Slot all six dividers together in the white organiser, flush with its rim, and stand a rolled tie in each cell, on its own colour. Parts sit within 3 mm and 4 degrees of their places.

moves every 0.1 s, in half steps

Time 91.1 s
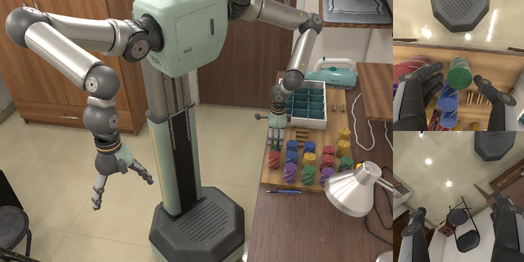C538 R440669415500600500577500564126t500425645i523574647m500574647r477574647e391576468 L571755559500600500525500597059t500539645i523462647m500462646r477462647e610649614

L501508504
L500502502500500500500
hold
L498498502
Lt500498500i500502500m500502500r500502500
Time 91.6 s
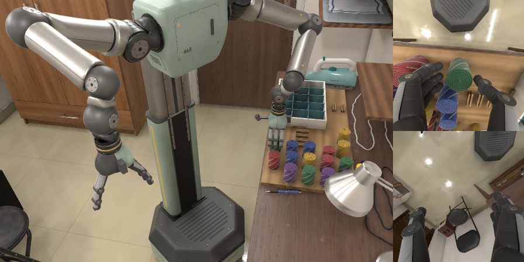C538 R440669415500600500577500564126t500425645i523574647m500574647r477574647e391576468 L571755559500600500525500597059t500539645i523462647m500462646r477462647e610650614

Lt500495500i500505500m500505500r500505500
hold
Lt500495500i500505500m500505500r500505500
Lt500495500i500505500m500505500r500505500
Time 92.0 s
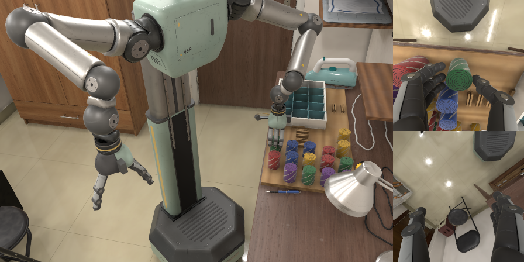C538 R440669415500600500577500564126t500425645i523574647m500574647r477574647e391576468 L571755559500600500525500597050t500535645i523467647m500467647r477467647e610650614

Lt500495500i500505500m500505500r500505500
Lt500498500i500505500m500505500r500505500
Lt500501500i500505500m500499500r500505500
Lt500501500i500505500m500499500r500505500
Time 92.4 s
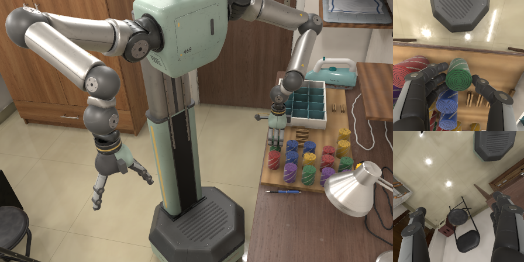C538 R440669415500600500577500564126t500425645i523574647m500574647r477574647e391576468 L571755559500600500525500597048t500534645i523473647m500468647r477473647e610650614

Li500505500r500505500
Li500505500m500501500r500505500
Li500505500m500501500r500505500
Li500505500r500505500
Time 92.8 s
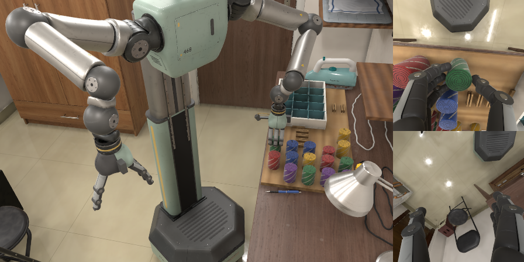C538 R440669415500600500577500564126t500425645i523574647m500574647r477574647e391576468 L571755559500600500525500597048t500534645i523478647m500468647r477478647e610650614

Li500505500r500505500
Li500501500r500505500
Lt500497499i500502499m500502499r500501499
Lt500489498i500504499m500505499r500503499
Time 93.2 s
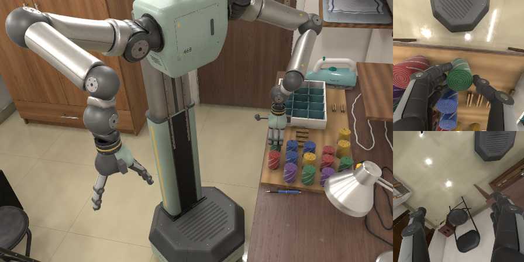C538 R440669415500600500577500564126t500425645i523574647m500574647r477574647e391576468 L571755559500600500525500597048t500535645i523480647m500469646r477481647e610650614

Lt500484496i500507497m500508498r500506497
L500496502t500486497i500507498m500506499r500506498
L500478502
L501456504m500506499r500506498e510476498
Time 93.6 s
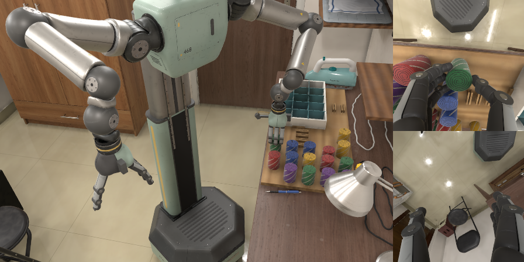C538 R440669415500600500577500564126t500425645i523574647m500574647r477574647e391576468 L571752560500600500526500597045t500533645i523480647m500470646r477481646e610649614

L505430515i500507498
L510412535t500486497i500508498m500507499r500507498
L519430566t500485496i500509497m500508498
L529456592t500484496r500508497
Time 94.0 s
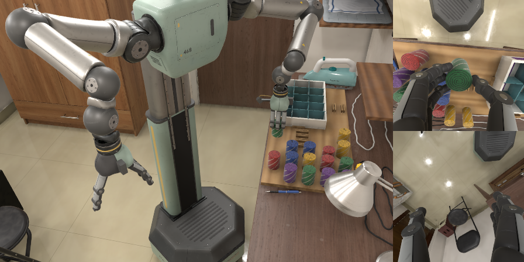C538 R440669415500600500577500564126t500425645i523574647m500574647r477574647e391576468 L574737569500600500525500597045t500532645i523480647m500470646r477481646e612639624

L534478606
L536492608
L534498608
L534500606
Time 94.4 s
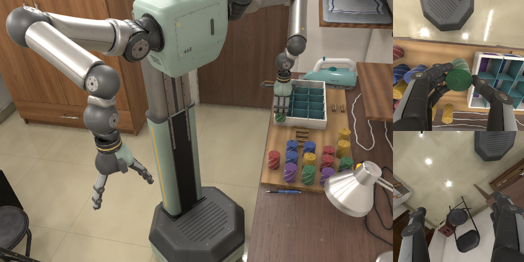C538 R440669416500600500577500564126t500425645i523574647m500574647r477574647e391576468 L582735593500600500525500597044t500532645i523480646m500470646r477481646e604625650

L534500606
L536498608
L534498610e436438565
L534498610
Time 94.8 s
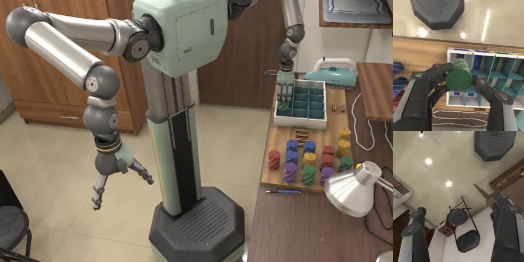C538 R440669416500600500577500564126t500425645i523574647m500574647r477574647e391576468 L590735616500600500525500597044t500532645i523480646m500470646r477481646e590610667

L534500606
L534500608
L534504606
L533508600
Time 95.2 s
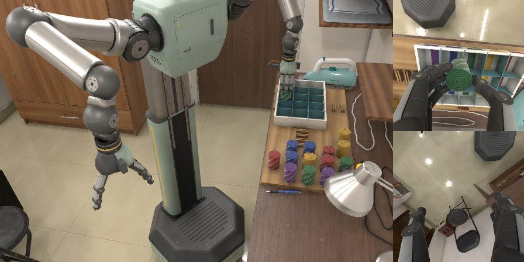C538 R440669416500600500577500564126t500425645i523574647m500574647r477574647e391576468 L598736639500600500525500597044t500532645i523480646m500470646r477481646e580600674

L523516577
L514520550e498506502
L506512523
L501502508502500498500
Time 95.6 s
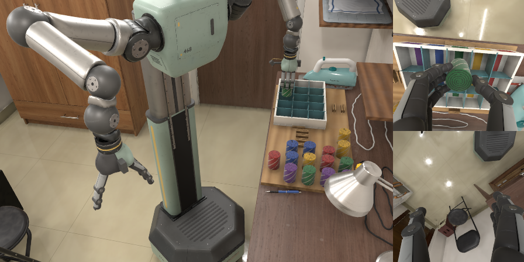C538 R440669416500600500577500564126t500425645i523574647m500574647r477574647e391576468 L601739648500600500525500597044t500532645i523480646m500470646r477481646e579599674

hold
hold
hold
hold
L498516498
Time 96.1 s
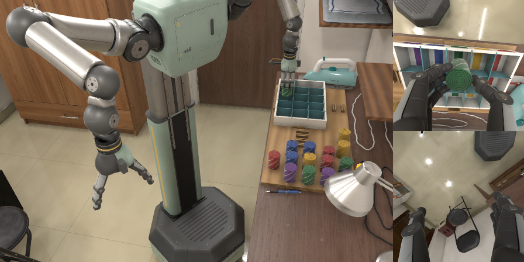C538 R440669416500600500577500564126t500425645i523574647m500574647r477574647e391576468 L601739648501600500525499597044t500532645i523480646m500470646r477481646e579599675

L496536499
L498554498
L498562500
L498552500
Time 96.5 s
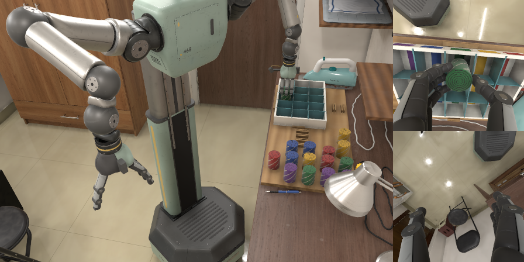C538 R440669416500600500577500564126t500425645i523574647m500574647r477574647e391576468 L600750647500600500525499597044t500532645i523480646m500470646r477481646e586607670

L498532500
L498514502
L498504500t500488497i500507498m500506499r500505499
Lt500496500i500502500m500502500r500502500
